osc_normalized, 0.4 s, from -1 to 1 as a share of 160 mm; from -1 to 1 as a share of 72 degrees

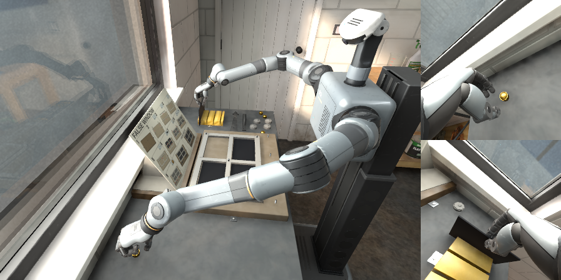R 671 -434 74, 1 1 -100, 100 -1 1, 0, tips 17 39 123, 24 54 124, 6 54 124, -13 40 60. L 720 474 26, 2 0 -100, -97 -26 -2, 33, tips 17 -22 123, 26 -72 125, 6 -71 125, -13 -40 67. Base. Camera 437 861 718, 12 -81 -57, -99 -13 -1

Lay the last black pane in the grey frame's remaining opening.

[-0.010, 0.021, 0.279, 0.000, 0.000, 0.000, 1.00, 0.000, 0.000, 0.000, 0.000, 0.000, 0.000, 0.000, 0.000, 0.000, 0.000, 0.003, -0.010, 0.000, 0.000, 0.000, 0.000, 0.000, 0.000, 0.31, 0.000, 0.000, 0.000, 0.000, 0.000, 0.000, 0.000, 0.000, 0.000, 0.000, 0.000, 0.000, 0.000, 0.000, 0.000]
